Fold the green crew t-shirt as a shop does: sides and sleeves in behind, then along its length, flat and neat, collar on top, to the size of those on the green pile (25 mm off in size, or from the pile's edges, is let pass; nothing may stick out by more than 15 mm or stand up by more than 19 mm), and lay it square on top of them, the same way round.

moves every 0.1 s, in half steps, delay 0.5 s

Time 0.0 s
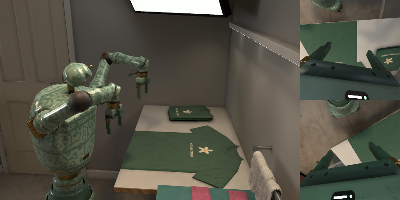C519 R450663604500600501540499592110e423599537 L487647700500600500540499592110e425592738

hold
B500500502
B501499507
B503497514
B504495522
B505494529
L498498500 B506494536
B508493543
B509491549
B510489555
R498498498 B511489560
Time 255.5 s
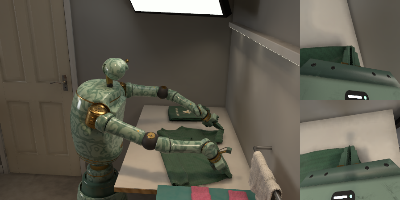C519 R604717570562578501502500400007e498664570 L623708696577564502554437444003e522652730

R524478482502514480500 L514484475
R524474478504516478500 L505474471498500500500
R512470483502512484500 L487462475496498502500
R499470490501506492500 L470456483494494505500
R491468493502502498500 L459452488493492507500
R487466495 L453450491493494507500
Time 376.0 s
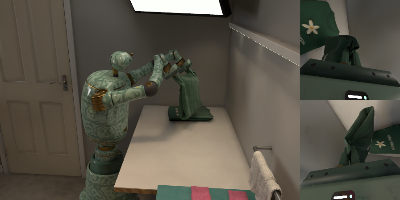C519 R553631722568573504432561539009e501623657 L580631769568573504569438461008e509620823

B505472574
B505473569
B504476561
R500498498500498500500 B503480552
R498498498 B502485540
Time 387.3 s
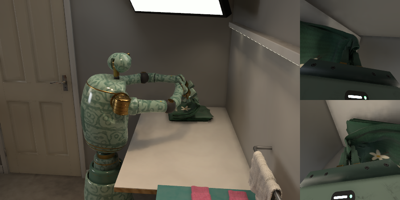C519 R588680757563569536426567502009e529653670 L590679811563569536574433498008e485642809

R458462500500500502500 L454462501
R454466501 L452466501498500504500
R450470501500500502500 L450468503
R450474501500500504500 L450474503500500504500
R460480500 L458482502
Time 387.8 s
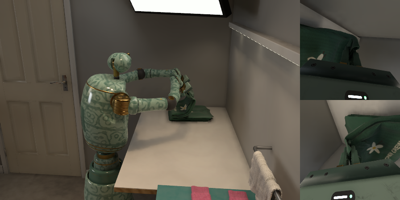C519 R578669758561570536424565502009e530649670 L580668811562570536576435498008e478637816

R470486501 L468488499
R484494502 L484492500
L494496501
R498498498
hold
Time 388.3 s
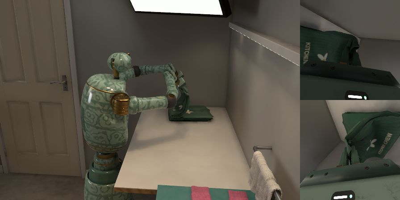C519 R565661758560571536423563503009e530646670 L567661811560571536577436498008e469633822

hold
hold
hold
hold
hold
hold
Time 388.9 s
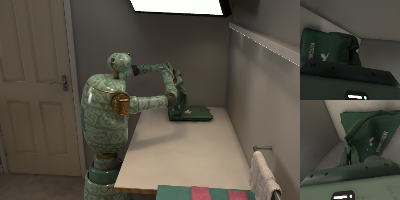C519 R563660758560572536423563502009e529646671 L564660812560572536577437498008e468633822

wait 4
R490494499 L490492499
R478488500 L478486500500500502500
R468480501500500502500 L468480501
R462476500 L462478500
R462476498 L460478500500498502500
R460478498 L460478500
R460478500498500502500 L460478500
R460478500 L460476502
R460478500 L460476502
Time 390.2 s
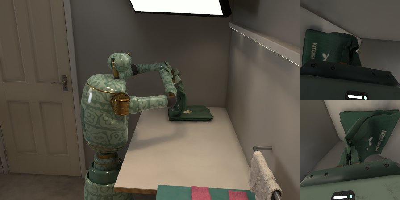C519 R558658758559572536422562503009e529644671 L559657812559572536578437498008e464632825

R460478500 L460476500
R460478500 L460476500
R460476500 L460478502
R460476500 L460478502
R458478500 L460478500
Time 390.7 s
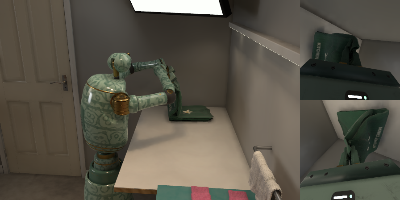C519 R548652758558573536421562502009e528639673 L549651812559572536578438498008e456629828

R458482500 L458482500
R458488500 L458488502
R464492502 L466492501
R474494501 L476494500
R486496499 L488496499
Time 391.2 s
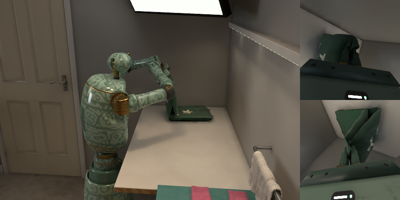C519 R537646759558573536421562502009e527632676 L538645812559572536578438498008e449628830

hold
hold
hold
hold
hold
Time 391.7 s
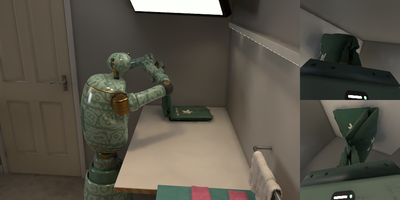C519 R528644759558573535421562502009e525627677 L530643812559573536578438498008e443628832

hold
hold
L498498500
hold
hold
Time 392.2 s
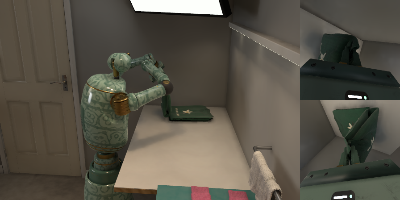C519 R528644759558573535421562502009e525627677 L530643812558573536578438498008e443628832

hold
hold
hold
hold
hold
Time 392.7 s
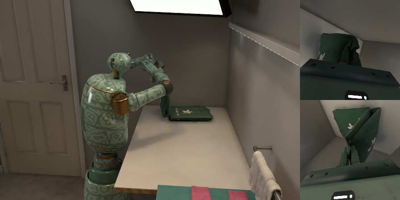C519 R528644759558573535421562502009e525627677 L530643812558573536578438498008e443628832

hold
hold
hold
hold
hold
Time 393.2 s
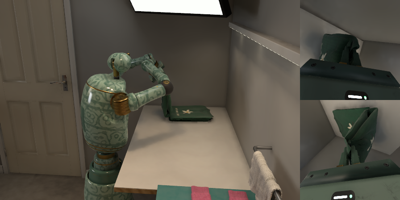C519 R528644759558573535421562502009e525627677 L530643812558573536578438498008e443628832

hold
hold
hold
hold
hold
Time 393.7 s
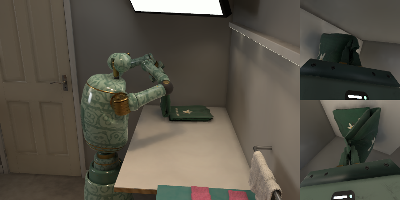C519 R528644759558573535421562502009e525627677 L530643812558573536578438498008e443628832

R506504497 L506504499
R514512499 L514512499
R522520498 L522522498e512500497
R526524497 L526528499
R528526497 L526526499500500500500
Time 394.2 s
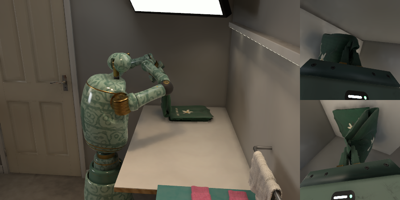C519 R528644759558573535421562502009e525627677 L530643812558573536578438498008e443628832

R528524497 L526524497
R532520499e507534491 L530520497
R534516499 L534516497
R536516498 L536514498
R534514497 L536514498
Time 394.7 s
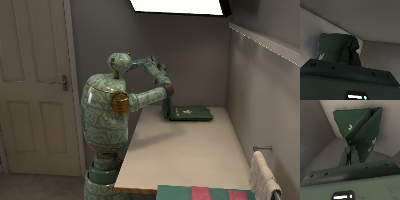C519 R534649759558573535421561502009e527633676 L536649812558573536579438498008e447628831

R536514496 L536516498
R534516499 L534516499
R534516499502498498500 L534516497500500498500
R534516499 L534516499
R534516497500500498500 L534516497500500498500
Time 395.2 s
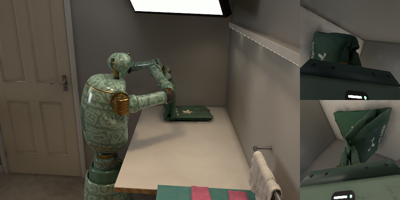C519 R543655759558573535421561502009e528640674 L545653812558573536579439498008e454630829

R534518497 L532518499
R532518499500500498500 L534518499500500496500
R534516499500500496500 L534516499
R532516497 L534516497
R532516497 L534516497
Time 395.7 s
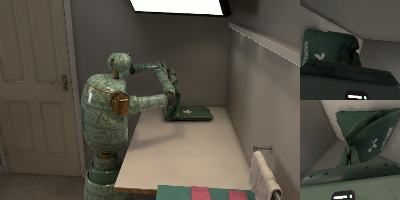C519 R553659758559573536422562502009e529645671 L555658812558573536578438498008e461632826

R534516499 L534518497502500498500
R534516499502500498500 L532516499
R526512497 L526512499500500498500
R516508496500498498500 L518510498
R508502497 L508504499
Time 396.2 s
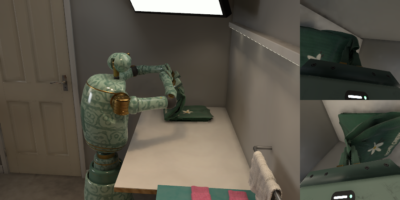C519 R562664758560572535423563502009e530648670 L564663811559572536578437498008e468635823

R502500500 L502498498500500498500
hold
L498498500
hold
hold
